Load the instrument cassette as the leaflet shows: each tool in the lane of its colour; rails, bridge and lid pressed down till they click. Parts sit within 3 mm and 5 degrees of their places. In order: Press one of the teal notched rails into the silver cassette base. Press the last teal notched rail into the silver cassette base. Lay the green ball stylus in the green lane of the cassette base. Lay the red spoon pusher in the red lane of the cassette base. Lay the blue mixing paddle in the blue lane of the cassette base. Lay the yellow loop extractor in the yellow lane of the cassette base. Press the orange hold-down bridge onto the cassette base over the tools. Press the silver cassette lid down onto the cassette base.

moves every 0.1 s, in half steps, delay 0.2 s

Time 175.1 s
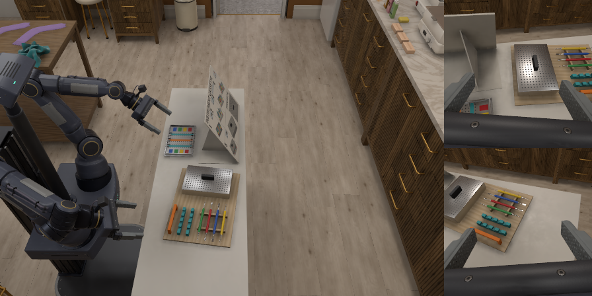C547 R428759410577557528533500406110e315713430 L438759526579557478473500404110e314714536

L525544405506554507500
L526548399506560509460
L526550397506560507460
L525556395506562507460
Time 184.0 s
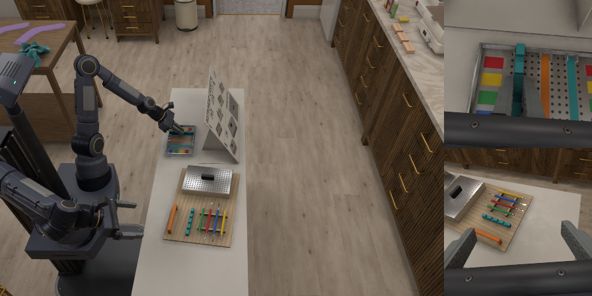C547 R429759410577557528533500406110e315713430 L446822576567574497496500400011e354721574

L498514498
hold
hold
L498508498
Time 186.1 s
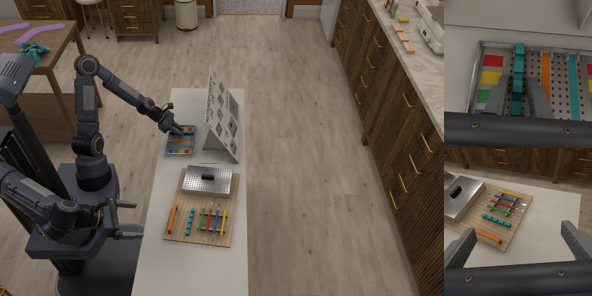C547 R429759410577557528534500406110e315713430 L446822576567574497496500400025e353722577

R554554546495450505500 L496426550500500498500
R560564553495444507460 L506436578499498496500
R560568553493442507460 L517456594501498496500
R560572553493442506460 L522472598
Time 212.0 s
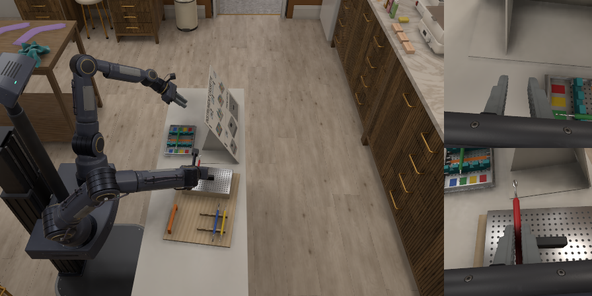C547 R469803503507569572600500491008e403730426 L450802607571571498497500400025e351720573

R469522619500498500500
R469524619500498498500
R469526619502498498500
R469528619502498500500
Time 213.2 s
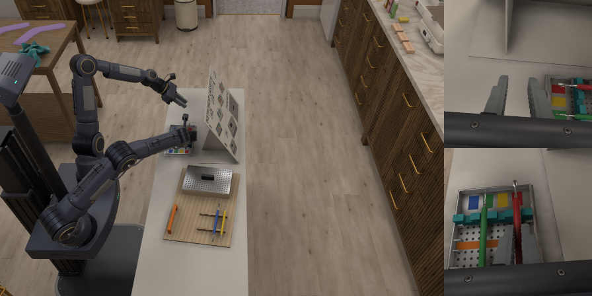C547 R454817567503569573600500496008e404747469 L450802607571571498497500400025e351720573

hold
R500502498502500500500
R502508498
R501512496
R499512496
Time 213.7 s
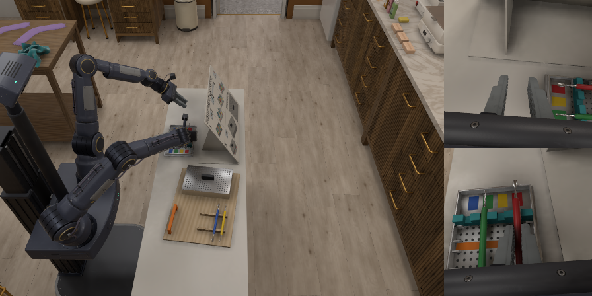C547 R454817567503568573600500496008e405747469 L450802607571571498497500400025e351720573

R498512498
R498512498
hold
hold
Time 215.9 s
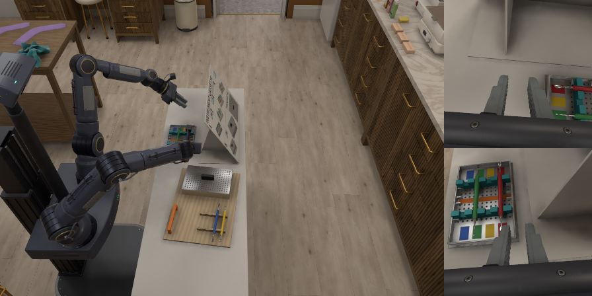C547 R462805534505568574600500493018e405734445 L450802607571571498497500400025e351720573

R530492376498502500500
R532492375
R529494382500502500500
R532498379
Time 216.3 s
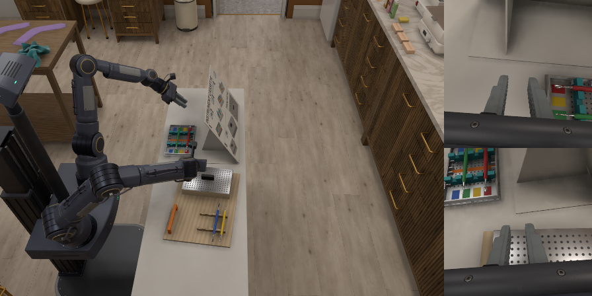C547 R469803508506568573600500492018e404731430 L450802607571571498497500400025e351720573

R530500379498502500500
R532500379498504500500
R531500381
R530504379500502500500
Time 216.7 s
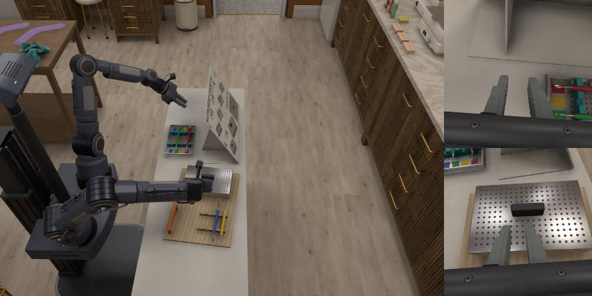C547 R476803481507569572599500490018e403731417 L450802607571571498497500400025e351720573

R532506377500502500500
R530508379498502500500
R527510392498502500500
R525512405
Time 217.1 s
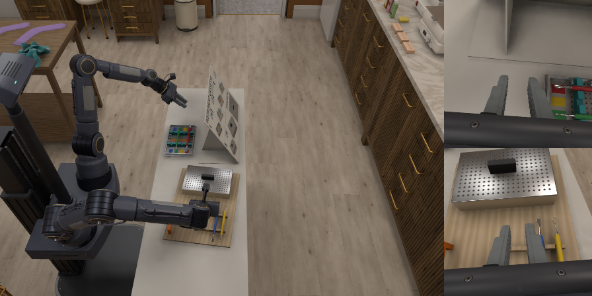C547 R483804455509569572599500488018e404735407 L450802607571571498497500400025e351720573

R517512433500502500500
R511512455
R504506479
hold
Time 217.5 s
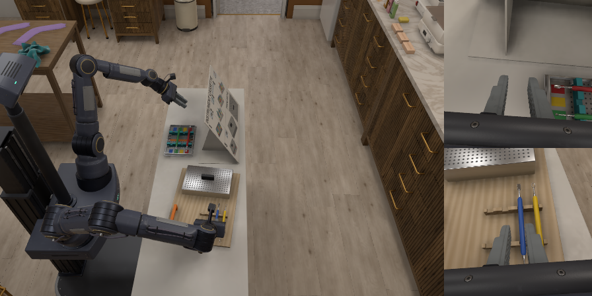C547 R488806437509569571599500487018e407741401 L450802606571571498497500400025e351720573

hold
hold
hold
R499512515
R502524530
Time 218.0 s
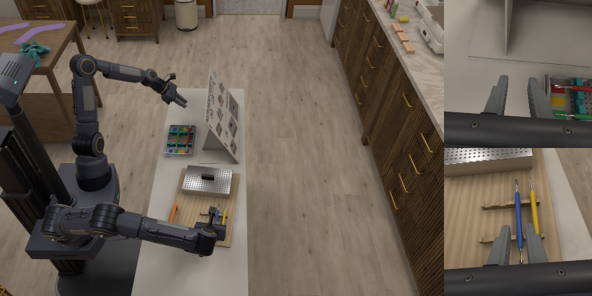C547 R488807436509569571599500487018e408742400 L450802607571571498497500400025e351720573

R504532542
R504536542
R501536535
R501534526
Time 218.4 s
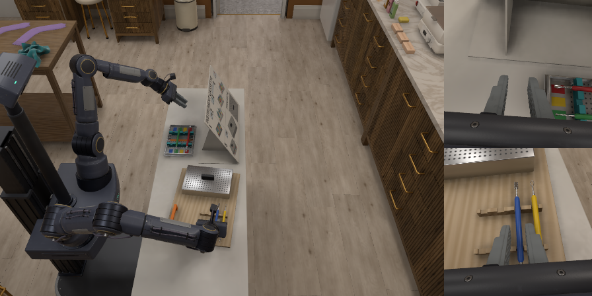C547 R489813443509569571599500487018e410744402 L450802607571571498497500400025e351720573

R501528514
R499522506
hold
R498502500
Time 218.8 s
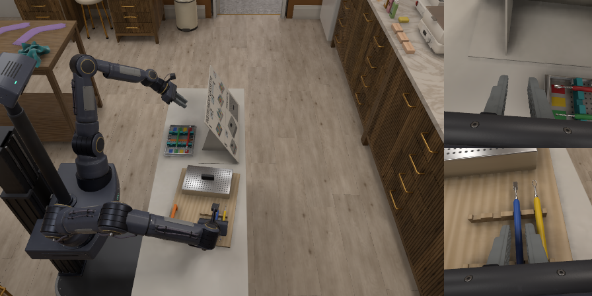C547 R490820447509570571599500487018e413746404 L450802607571571498497500400025e351720573

R498498498
hold
R498498498500500500482
hold
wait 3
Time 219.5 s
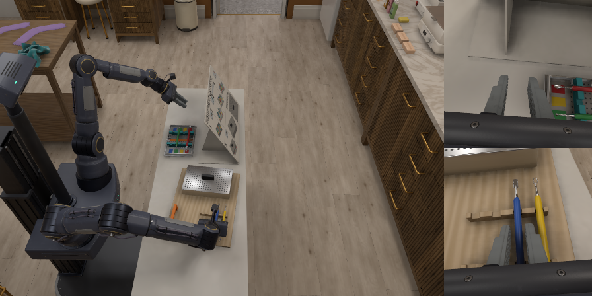C547 R490821448509570571599500487018e413747404 L450802607571571498497500400025e351720573

hold
hold
hold
R500474498
R496448503
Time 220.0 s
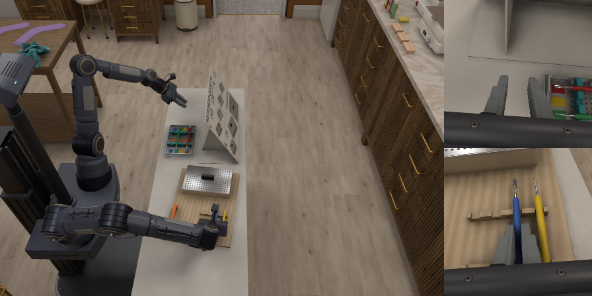C547 R490821448509570571599500487008e413747404 L450802607571571498497500400025e351720573

R487430525
R474428550
R459444580500498500500
R449464602
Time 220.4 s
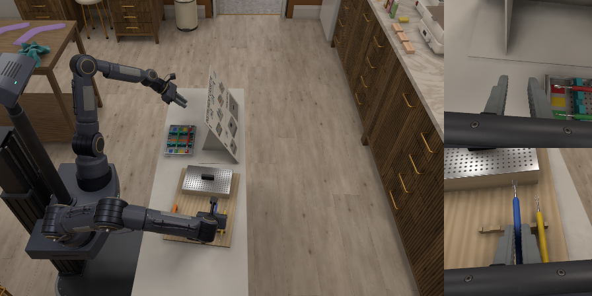C547 R488810451510570571599500487008e410742406 L450802606571571498497500400025e351720573

R446480613500496500500
R444488616
R444494616
R444500616502498500500
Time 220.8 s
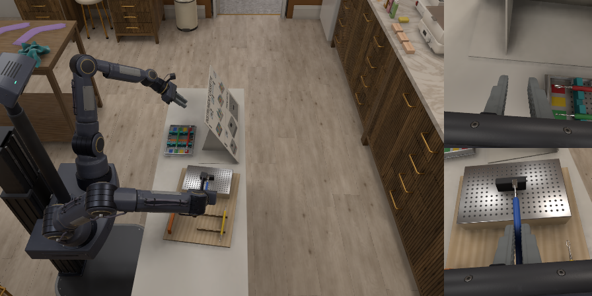C547 R478803474508570571599500489008e404732412 L450802607571571498497500400025e351720573

R446504613502496500500
R444506614
R444508614500498500500
R444512614500498500500
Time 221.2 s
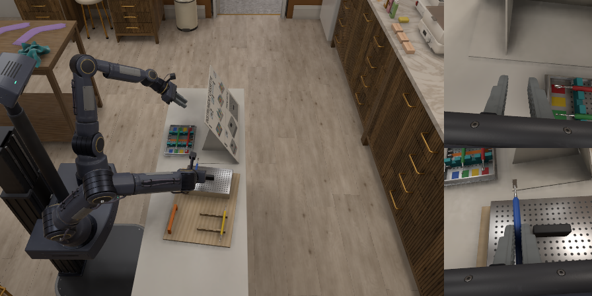C547 R466804499507569572600500490008e401728422 L450802607571571498497500400025e351720573

R447514611500498500500
R444514616
R444516614500498498500
R445518611502496498500
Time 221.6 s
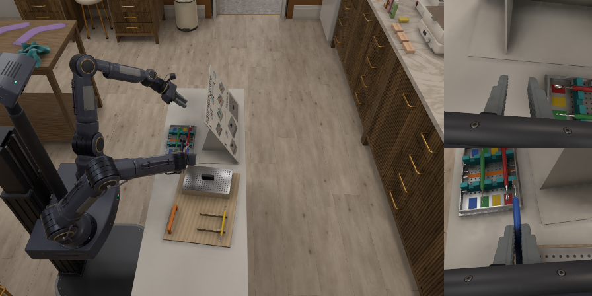C547 R455807524505570572600501492008e400728434 L450802607571571498497500400025e351720573

R445520611502496500500
R447522609
R449522600500498500500
R455522589
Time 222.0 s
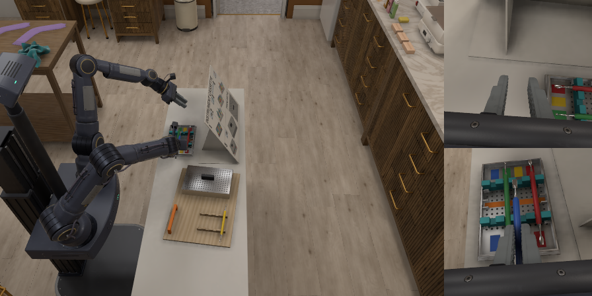C547 R443811549504570572600500495008e400731451 L450802607571571498497500400025e351720573

R468520564
R481516537
R491508516
hold
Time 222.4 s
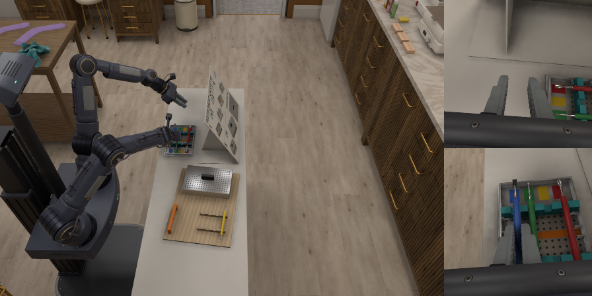C547 R435816567503570571600500495008e397736466 L450802607571571498497500400025e351720573

R498498498
hold
R497500496
R497504496502498498500
R499508496
R499512496502500500500
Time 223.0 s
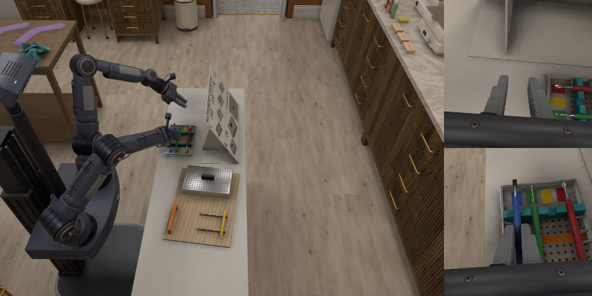C547 R434817568503570572600500495008e397737468 L450802607571571498497500400025e351720573

R500514498
R498514498
R498510498
R498504498
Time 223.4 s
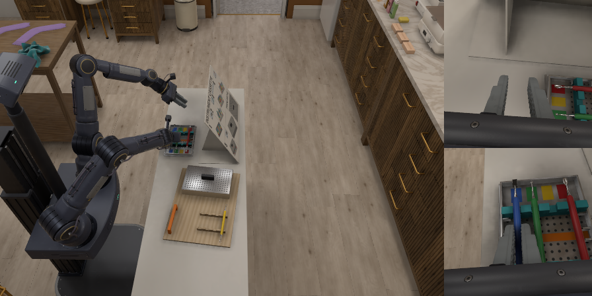C547 R435820568503569573600500496008e399739467 L450802607571571498497500400025e351720573

hold
hold
R498502498500500500514
R498502498500500500508
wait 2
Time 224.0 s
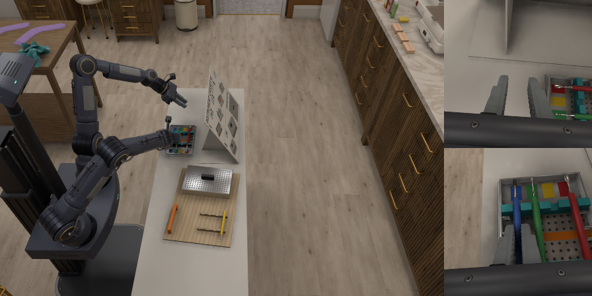C547 R434821568503569572600500496008e399739468 L450802607571571498497500400025e351720573

hold
hold
hold
R500498498
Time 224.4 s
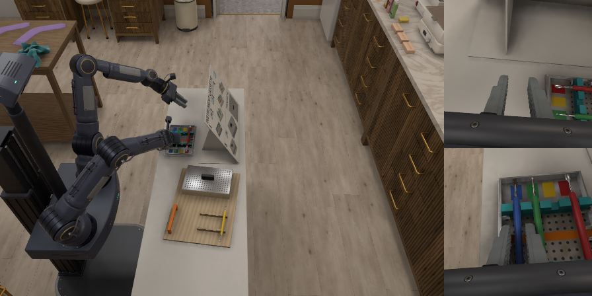C547 R434822568503569572600500496016e399739468 L450802607571571498497500400025e351720573

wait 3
R499474486
R504450469
R519446435
R538458405500502500500
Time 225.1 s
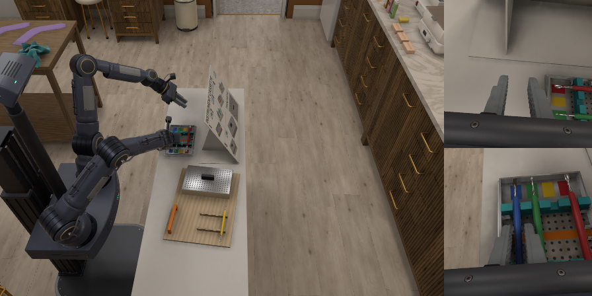C547 R435820567503569572600500496016e399738467 L450802607571571498497500400025e351720573

R549468388
R550476384500502500500
R551482381500502500500
R551484381500502500500
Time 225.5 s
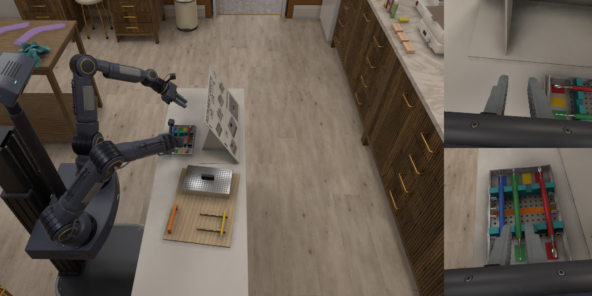C547 R442810549504569573600499495016e399730452 L450802607571571498497500400025e351720573

R555486379500502500500
R553488381500502500500
R554490383500502500500
R557492378500502500500
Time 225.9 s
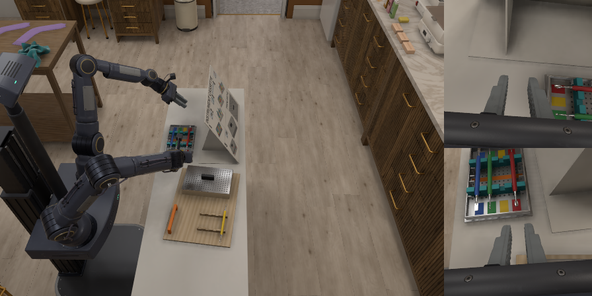C547 R454807522506569573600499493016e400727434 L450802607571571498497500400025e351720573

R555492379500502500500
R553494381500502500500
R554494383500502500500e512520449
R553496381500502502500
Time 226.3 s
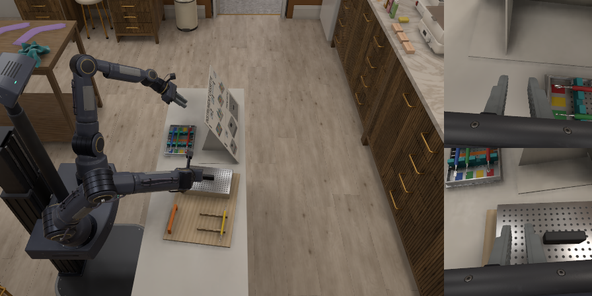C547 R466805496507568573600499491016e401728421 L450802607571571498497500400025e351720573

R553498381500502502500
R555498379500504500500
R554500383
R554502385500502500500
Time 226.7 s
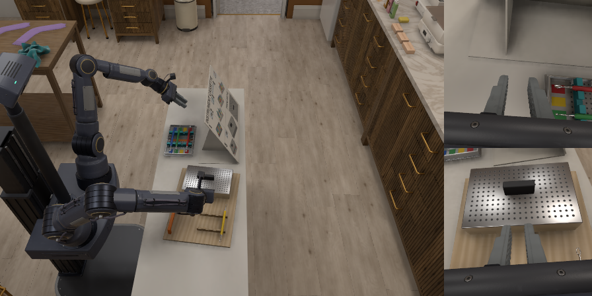C547 R478805470508568573599500489016e404733411 L450802607571571498497500400025e351720573

R553504389500502500500
R544506403
R532508426500502500500
R519510455
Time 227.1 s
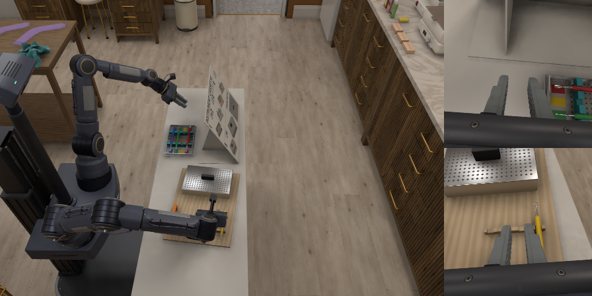C547 R490805446509568572599500488016e410743404 L450802607571571498497500400025e351720573

R508506480
hold
hold
hold
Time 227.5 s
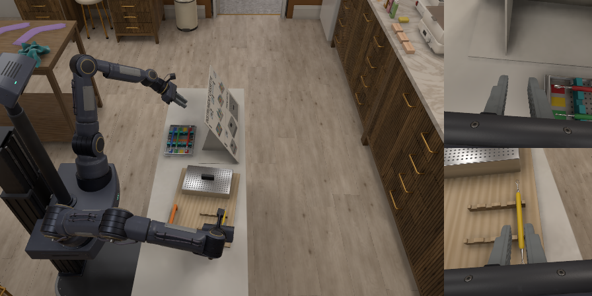C547 R495807434509568572599500487016e414750401 L450802606571571498497500400025e351720573

hold
hold
R498498500
hold
R498498500
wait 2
R501510514500502500511
R502524532
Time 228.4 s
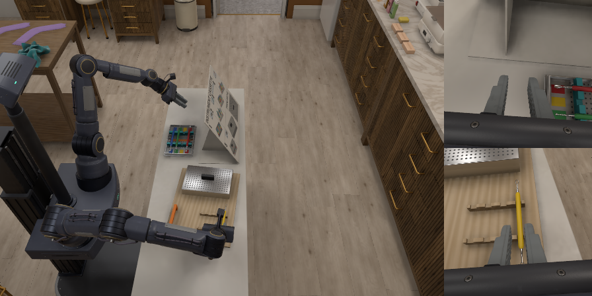C547 R495807434509568572599500487016e414750401 L450802607571571498497500400025e351720573

R504534542
R505536544
R504536538
R502536528
